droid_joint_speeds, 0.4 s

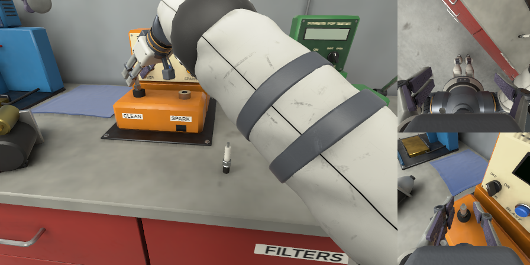R joints 136 -5 -48 46 80 -52 -53, 705 -297 159, 75 14 -65, 18 -98 0, 41. L joints 170 1 75 59 -28 -113 62, 281 -5 322, 0 0 -100, 0 -100 0, 120. Torso joints 413. Camera 109 -56 323, 68 -54 -50, -62 -79 0

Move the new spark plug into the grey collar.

[0.00, 0.00, 0.00, 0.00, 0.00, 0.00, 0.00, 0.99, 0.00, 0.00, 0.00, 0.00, 0.00, 0.00, 0.00, 0.00, 0.000]
